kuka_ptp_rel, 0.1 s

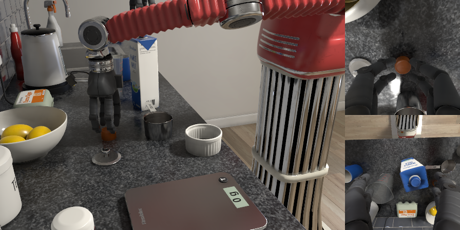R joints 110 21 -91 81 106 -98 -29, 539 -74 265, 0 0 -100, 0 100 0, 126, tips 18 -74 147, 18 74 147, -18 74 147, -18 -74 147. L joints 92 6 -117 32 -66 77 -87, 690 151 38, 0 0 -100, -34 -94 0, 27, tips 18 22 146, 18 -21 147, -18 -21 147, -18 22 147. Torso joints 490. Camera 738 942 397, -25 -88 -40, -96 28 -2

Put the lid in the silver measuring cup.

L: PTP_REL {A1 -0.07, A2 -0.14, A3 0.01, A4 -0.25, A5 0.01, A6 0.04, A7 -0.09}
L: GRIP(27.7)
